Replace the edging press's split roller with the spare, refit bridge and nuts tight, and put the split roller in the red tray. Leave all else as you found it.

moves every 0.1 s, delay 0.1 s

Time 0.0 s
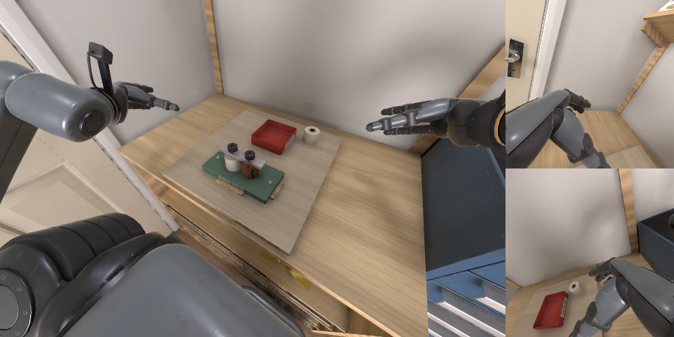C547 R567550328434554552571522567096t517487622i529606624m506607625r482607621e623556217 L440551358553549569579502439096t517513622i529394624m506393625r482393621e387578251

hold
R500498500 L500498500
R500494500e500494500 L500494500e500494500
R500489500e500489500 L500489500e500489499
R500484500e500483499 L500484500e500483499
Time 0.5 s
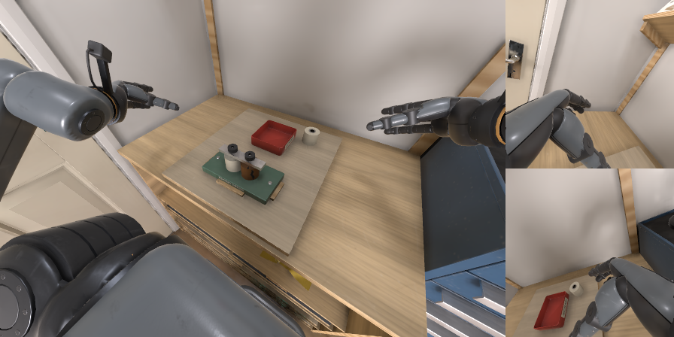C547 R567550328434554552571522567096t517487622i529606624m506607625r482607621e623557217 L439551358553549569579501439096t517513622i529394624m506393625r482393621e387579251

R500480499e500480500 L500480499e500480500
R500475500e500478501 L500475500e499478503
R500474500e500477502 L500474500e499477504
R500477500e500478501 L500477500e499478501
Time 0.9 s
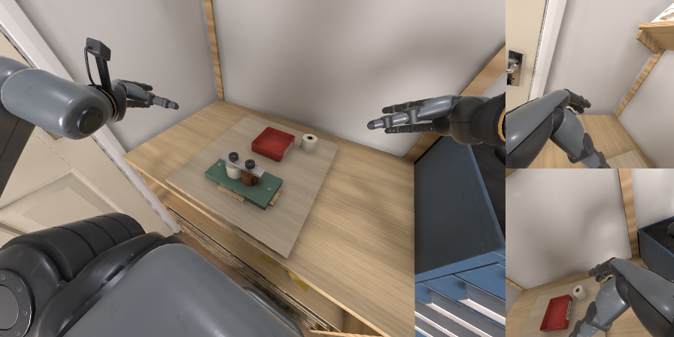C547 R567549328434554552571522567096t517487622i529606624m506607625r482607621e623557217 L440550358553549569579502439096t517513622i529394624m506393625r482393621e386579252

R500480500e500480500 L500480500e500480500
R500479500e500480500 L500480500e500480500
R500480500e500480500 L500480500e500480499
R500480500e500480499 L500480500e500480499
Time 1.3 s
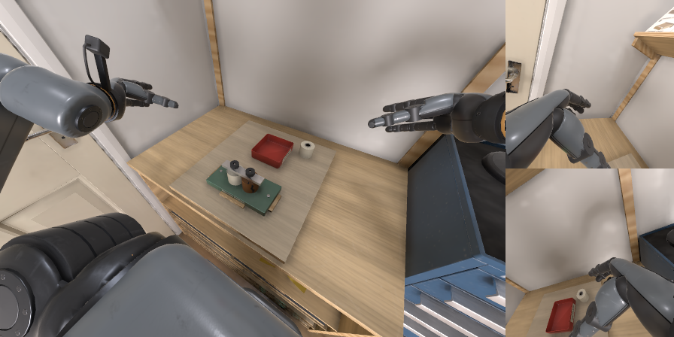C547 R567548328434554552571522567096t517487622i529606624m506607625r482607621e623556218 L440550358553549569579501439096t517513622i529394624m506393625r482393621e386578253

R500479500e500479500 L500479500e500480500
R500480500e500479499 L500480500e500480499
R500480500e500480499 L500480500e500480499
R500480500e500480500 L500480500e500480499
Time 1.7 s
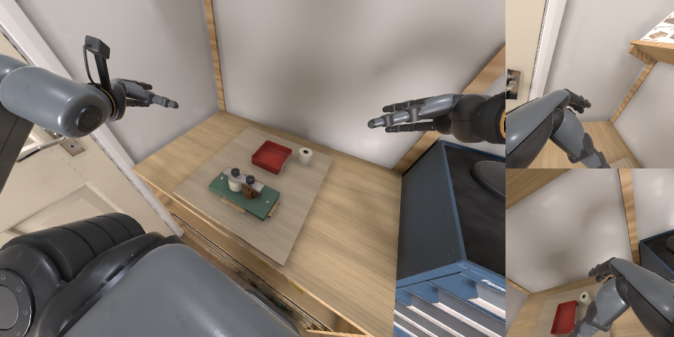C547 R567549328434554552571522567096t517487622i529606624m506607625r482607621e623556217 L439550358553549569579502439096t517513622i529394624m506393625r482393621e386579253

R500478500e500479500 L500478499e500479500
R500479500e500479500 L500479499e500479500
R500481499e500481499 L500481500e500480500
R500481499e500481499 L500481500e500481500
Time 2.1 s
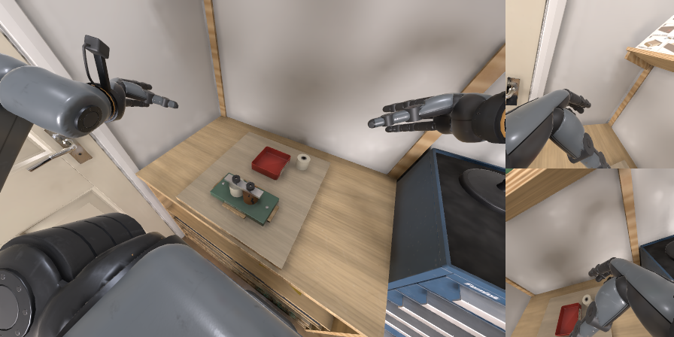C547 R567549328434554552571522567096t517487622i529606624m506607625r482607621e623556218 L440550358553549569579501439096t517513622i529394624m506393625r482393621e386578252

R500482500e500481500 L500482500e500482499
R500482500e500482500 L500482500e500482500
R500482500e500483500 L500482500e500482500
R500485500e500483499 L500485500e501483498
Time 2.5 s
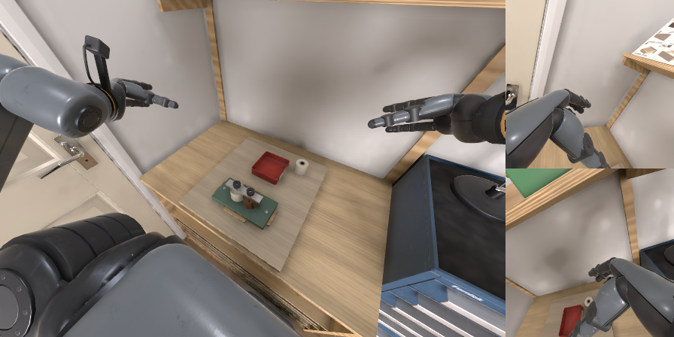C547 R567549328434554552571522567096t517487622i529606624m506607625r482607621e623556217 L440550358553549569579501439096t517513622i529394624m506393625r482393621e386578252

R500490500e500487498 L500490500e502487495
Re500495499
hold
hold
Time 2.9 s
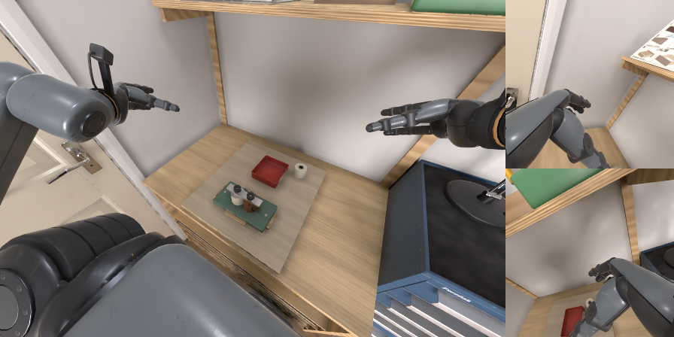C547 R567551328434554552571522567096t517487622i529606624m506607625r482607621e623556217 L440552358553549569579502439096t517513622i529394624m506393625r482393621e387578251

hold
hold
B500500501
B498500510
B494500526
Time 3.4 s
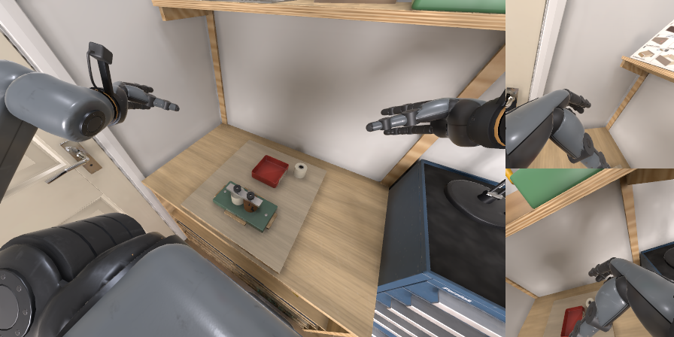C547 R567550328434554552571522567096t517487622i529606624m506607625r482607621e623556217 L439551358553549569579501439096t517513622i529394624m506393625r482393621e387578251

L498500499 B489500545
R496499500 B486499558
B484499565
L498499499 B484499565
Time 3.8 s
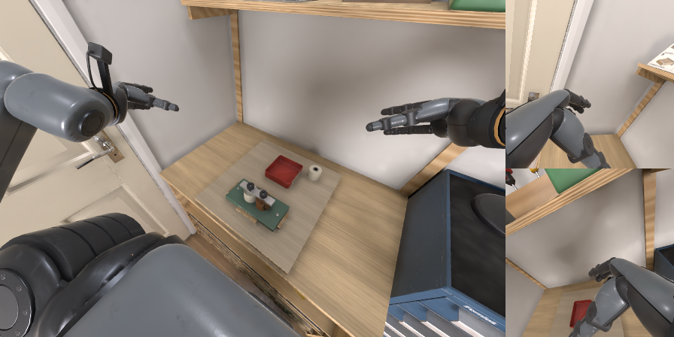C547 R567551328434554552571522567096t517487622i529606623m506607625r482607621e623556217 L439551358553549569579502439096t517513622i529394624m506393625r482393621e386578251

B486499559
B489499548
B492500531
R502500500 L502500501 B496500512
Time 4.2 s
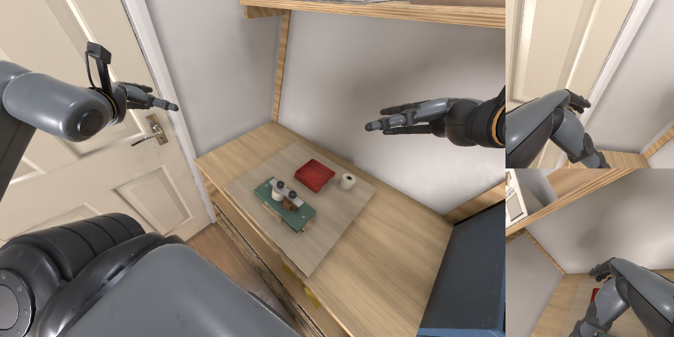C547 R567550328434554552571522567096t517487622i529606623m506607625r482607621e623556218 L439551358553549569579501439096t517513622i529394623m506393625r482393621e387578251

R503500499 L503500501
hold
hold
hold
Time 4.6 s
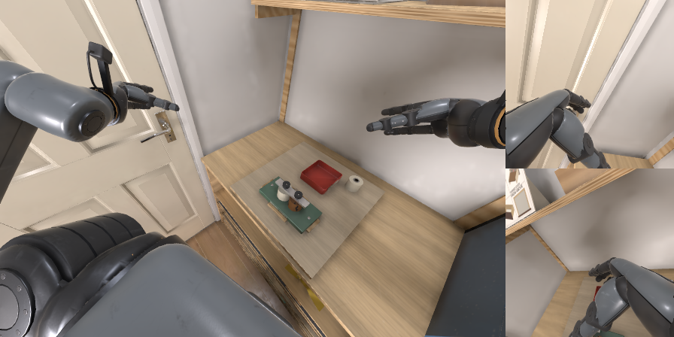C547 R567550328434554552571522567096t517487622i529606623m506607625r482607621e623556217 L440551358553549569579501439096t517513622i529394623m506393625r482393621e387578251

hold
hold
Rr500499500
Rr502482501
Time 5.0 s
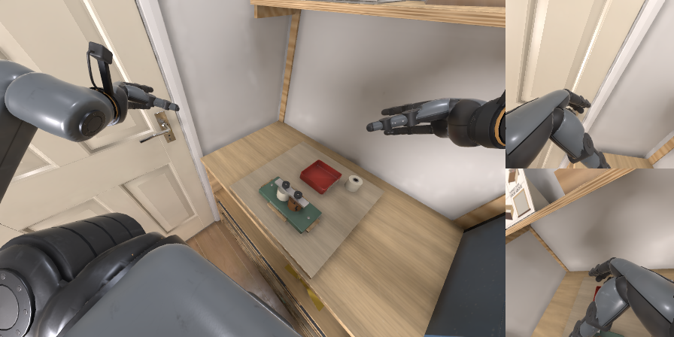C547 R567550328434554552571522567096t517487622i529606623m506607625r482607621e623556217 L440551358553549569579501439096t517513622i529394623m506393625r482393621e387578251

Rr504452490
Rr505438462
Rr503457451
Rr501483463
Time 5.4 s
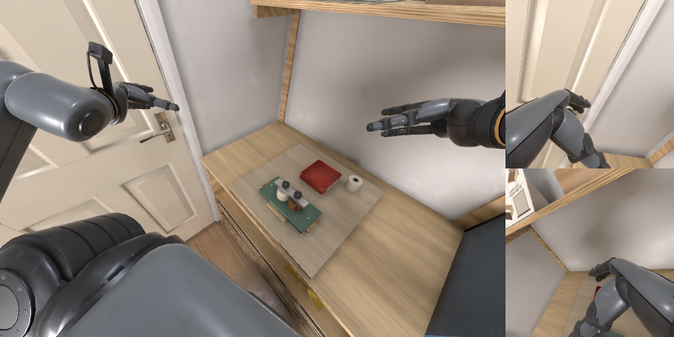C547 R567550328434554552571522567096t517487622i529606623m506607625r486557609e623556217 L440551358553549569579502439096t517513622i529394623m506393625r482393621e387578251

Rr500498481
Rr500500492
Rr500500495
Lr500501500
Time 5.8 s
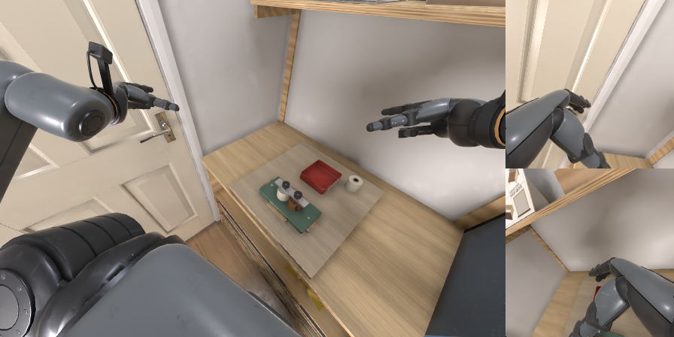C547 R567550328434554552571522567096t517487622i529606623m506607625r487540569e623556217 L440551358553549569579502439096t517513622i529394623m506393625r482393621e387578251

Lr502518501
Lr504547491
Lr505562462
L501500500r503544447
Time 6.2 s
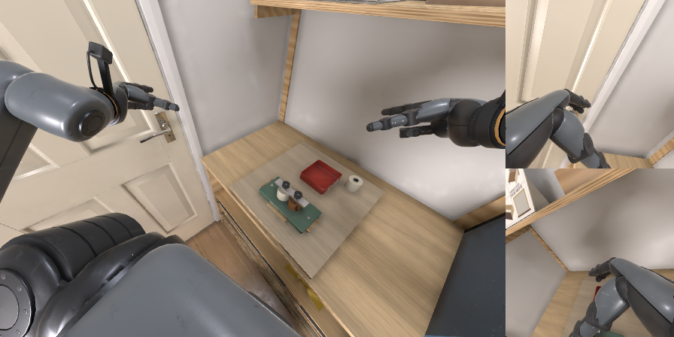C547 R567550328434554552571522567096t517487622i529606623m506607625r487540567e623556217 L440551358553549569579501439096t517513622i529394623m506393625r484416621e387578251

hold
Lr500502482
Lr500500495
L499500500r500500498
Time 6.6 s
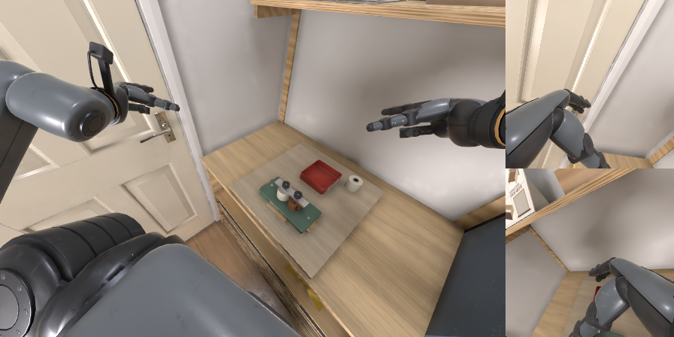C547 R567550328434554552571522567096t517487622i529606623m506607625r487540567e623556217 L440551358553549569579501439096t517513622i529394623m506393625r487460569e387578251

R499500500500500501500
R497500501500500503500
R494501502500501507500
R491501502501501512500e500503498
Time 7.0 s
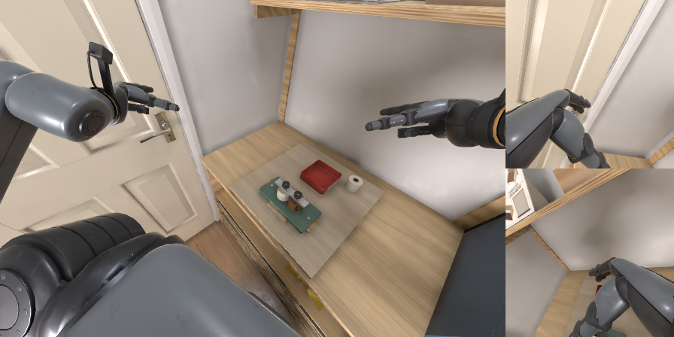C547 R566550328433552553571524566096t517487622i529606623m506607625r487540567e623557217 L440551358553549569579502439096t517513622i529394623m506393625r487460567e387578251

R488501503501501516500e500505498
R486501503500502520500e499509501
R483501503500503525500e499511500
R482500504499503529500e498512501
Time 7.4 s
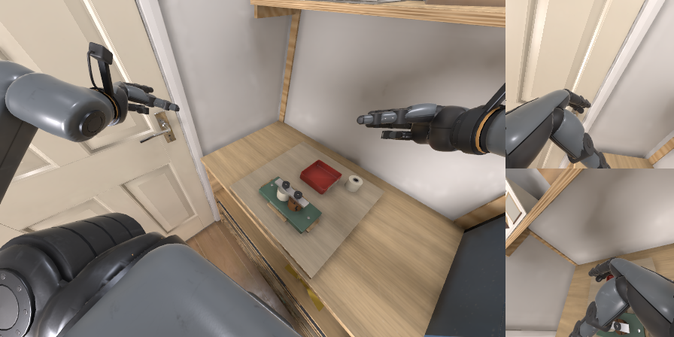C547 R560550329423532555564542565096t517487622i529606623m506607625r487540567e623559217 L439551358553549569579502439096t517513622i529394623m506393625r487460567e387578251

R482499504498503533500e498514500
R482498503497504537500e498514499
R484497502495504541500e497517499
R486496502493504545500e496519499
